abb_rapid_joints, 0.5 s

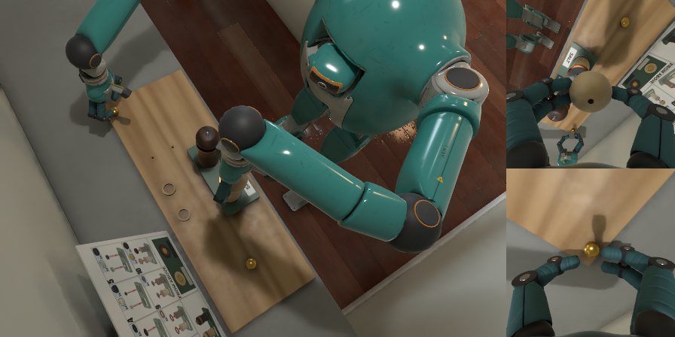R joints 100 47 -106 54 115 -69 -17, 618 -271 45, 0 0 -100, 77 63 0, 28, tips 0 -23 130, 12 22 131, -12 21 131. L joints 105 55 -70 95 -79 97 94, 484 127 235, 2 2 -100, 87 49 2, 48, tips 0 34 133, 12 -31 131, -12 -31 130. Torso joints 466. Base. Camera 647 326 1010, -25 -24 -94, -84 54 9
T_ROB_R: MoveAbsJ [100.3,46.8,-105.8,53.6,115.0,-68.6,-17.5], vmax, fine, tool0;
T_ROB_R: g_MoveTo 27.5;
T_ROB_R: Set_thumb [0.0,-23.1,129.6];
T_ROB_R: Set_index [11.5,21.6,130.6];
T_ROB_R: Set_middle [-11.5,21.4,130.8];
T_ROB_L: MoveAbsJ [105.3,54.6,-70.3,95.1,-78.8,96.7,93.8], vmax, fine, tool0;
T_ROB_L: g_MoveTo 48.0;
T_ROB_L: Set_thumb [0.0,33.9,132.5];
T_ROB_L: Set_index [11.5,-31.4,131.2];
T_ROB_L: Set_middle [-11.5,-31.0,130.4];
Set_torso [465.7];
Set_base [0.0,0.0,0.0];

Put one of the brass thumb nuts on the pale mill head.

T_ROB_R: MoveAbsJ [100.4,46.9,-105.8,53.7,114.9,-68.6,-17.4], vmax, fine, tool0;
T_ROB_R: g_MoveTo 27.4;
T_ROB_R: Set_thumb [0.0,-23.0,129.2];
T_ROB_R: Set_index [11.5,21.9,131.1];
T_ROB_R: Set_middle [-11.5,21.3,130.9];
T_ROB_L: MoveAbsJ [104.9,51.3,-71.0,97.5,-79.7,94.8,99.5], vmax, fine, tool0;
T_ROB_L: g_MoveTo 33.0;
T_ROB_L: Set_thumb [0.0,26.9,131.1];
T_ROB_L: Set_index [11.5,-26.2,129.6];
T_ROB_L: Set_middle [-11.5,-26.8,129.0];
